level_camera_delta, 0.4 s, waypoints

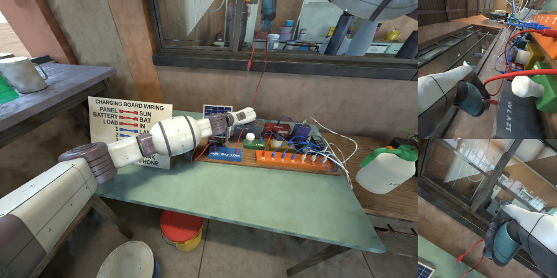R 203 65 691, 5 96 29, 12 -29 95, 0, tips 24 48 134, 28 64 136, 9 56 80. L 207 444 679, 34 53 78, -85 52 1, 0, tips 16 -55 150, 24 -74 156, 9 -56 79. Base. Camera 585, 0 66 75, 100 0 0

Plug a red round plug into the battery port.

R500502502501500500500t501505497i501495497m500500500 L500512503499499518501t507493498i504522492m500500500 B500500500
